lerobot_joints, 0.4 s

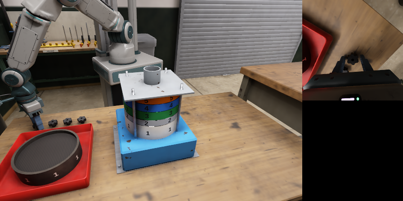R joints 51 58 -29 102 48 34 -38, 211 -485 20, -1 0 -100, -95 -31 1, 48. Torso joints 546. Base. Camera 943 -386 461, -72 48 -50, 55 83 1
{"j1.pos": 50.5, "j2.pos": 57.8, "j3.pos": -29.5, "j4.pos": 102.0, "j5.pos": 47.8, "j6.pos": 33.6, "j7.pos": -38.0, "grip.pos": 43, "t1.pos": 546.0, "forward.pos": 0.0, "left.pos": 0.0, "turn_left.pos": 0.0}

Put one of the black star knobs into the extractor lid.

{"j1.pos": 50.2, "j2.pos": 57.9, "j3.pos": -29.7, "j4.pos": 102.2, "j5.pos": 47.7, "j6.pos": 33.2, "j7.pos": -37.8, "grip.pos": 7, "t1.pos": 545.9, "forward.pos": -0.1, "left.pos": 0.0, "turn_left.pos": 0.0}
